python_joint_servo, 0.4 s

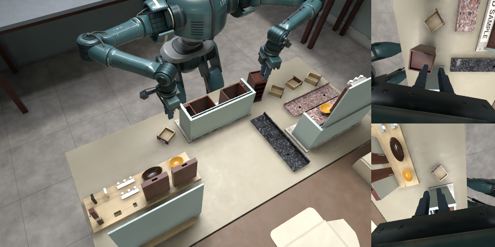R joints 119 71 -116 113 -81 88 -50, 400 -338 210, 0 0 -100, -100 -1 0, 18. L joints 99 44 -96 119 96 -87 152, 381 149 189, -1 0 -100, 98 -22 -1, 26. Torso joints 380. Base. Camera 1007 -590 1039, -52 28 -81, 47 88 0
right.servo_j([2.086, 1.236, -2.031, 1.981, -1.413, 1.535, -0.876])
right.gripper.move(0.018)
left.servo_j([1.731, 0.774, -1.678, 2.081, 1.680, -1.525, 2.647])
left.gripper.move(0.026)
torso.move(0.380)
base.move(0.000, 0.000, 0.000)

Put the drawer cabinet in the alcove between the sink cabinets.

right.servo_j([2.086, 1.236, -2.031, 1.982, -1.413, 1.535, -0.874])
left.servo_j([1.682, 0.772, -1.705, 2.093, 1.613, -1.482, 2.664])
